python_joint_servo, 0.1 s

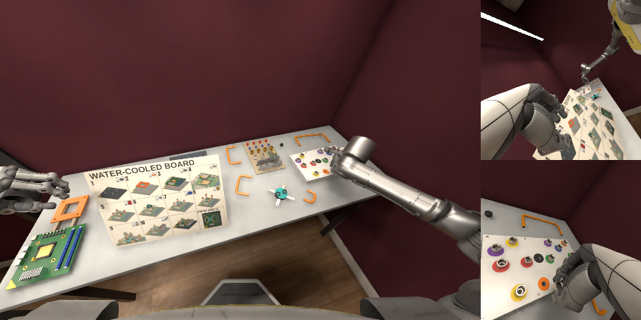R joints 23 62 -38 111 27 -79 79, 612 -439 887, -1 0 -100, 85 -53 -1, 11, tips 16 34 134, 25 62 135, 7 61 135, -11 44 65. L joints -40 63 57 126 137 -70 -48, 330 447 1109, 23 -43 -87, -49 72 -49, 29, tips 15 -28 134, 26 -73 135, 7 -74 135, -11 -44 71. Torso joints 759. Base. Camera 133 0 1458, 68 -1 -73, -1 -100 0
right.servo_j([0.405, 1.087, -0.658, 1.942, 0.465, -1.379, 1.377])
right.gripper.move(0.011)
right.move_thumb(0.016, 0.034, 0.134)
right.move_index(0.025, 0.062, 0.135)
right.move_middle(0.007, 0.061, 0.135)
right.move_ring(-0.011, 0.044, 0.065)
left.servo_j([-0.690, 1.102, 0.999, 2.203, 2.389, -1.228, -0.841])
left.gripper.move(0.029)
left.move_thumb(0.015, -0.028, 0.134)
left.move_index(0.026, -0.073, 0.135)
left.move_middle(0.007, -0.074, 0.135)
left.move_ring(-0.011, -0.044, 0.071)
torso.move(0.759)
base.move(0.000, 0.000, 0.000)

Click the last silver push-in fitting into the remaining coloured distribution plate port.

right.servo_j([0.441, 1.052, -0.679, 1.869, 0.459, -1.331, 1.330])
right.gripper.move(0.000)
right.move_thumb(0.017, 0.046, 0.131)
right.move_index(0.024, 0.057, 0.134)
right.move_middle(0.007, 0.055, 0.133)
right.move_ring(-0.011, 0.045, 0.063)
left.servo_j([-0.692, 1.100, 1.001, 2.204, 2.390, -1.229, -0.842])
left.move_index(0.026, -0.073, 0.136)
left.move_middle(0.007, -0.074, 0.136)
